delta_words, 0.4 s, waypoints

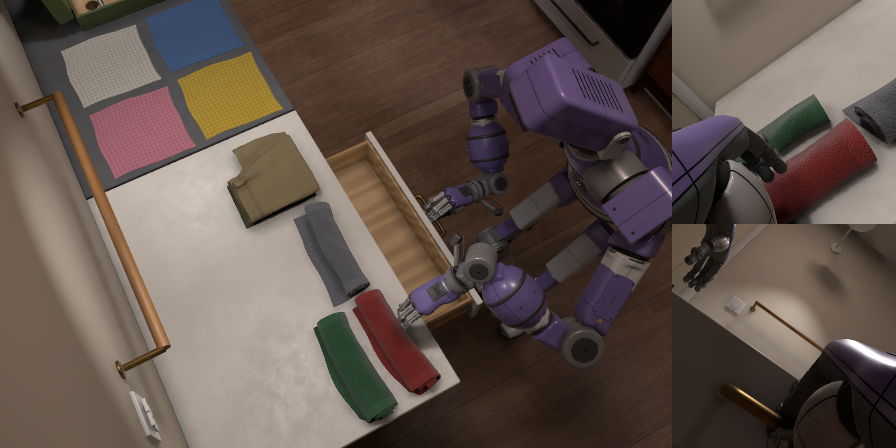R 264 1704 842, -78 47 -41, -41 -89 -22, 0, tips 16 41 123, 21 49 125, 7 45 123, -13 48 122. L 193 1523 520, -8 100 0, 89 7 46, 80, tips 15 1 124, 21 -94 126, 4 -94 125, -13 -95 122. Base. Camera 2415, 0 90 44, 100 0 0

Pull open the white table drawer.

R right 11 up 1 away 4 tipaway 0 open 1t504536479i498477488m498493496r501494497 L right 1t500500500i500500499m500500500r500500500 B500500500
